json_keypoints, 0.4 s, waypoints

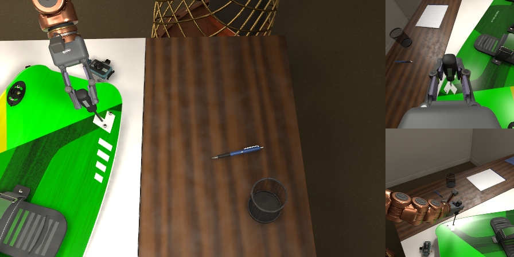R 756 305 226, 37 75 -55, 87 -49 -8, 26. Camera 954 838 1082, -32 -33 -89, -69 72 -1
{"arm": {"points": [712.3, 215.4, 292.5, 736.2, 316.5, 228.2, 776.5, 294.0, 224.6]}}

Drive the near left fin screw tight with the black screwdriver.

{"arm": {"points": [725.1, 210.4, 290.1, 744.8, 311.0, 226.7, 764.5, 303.7, 224.7]}}
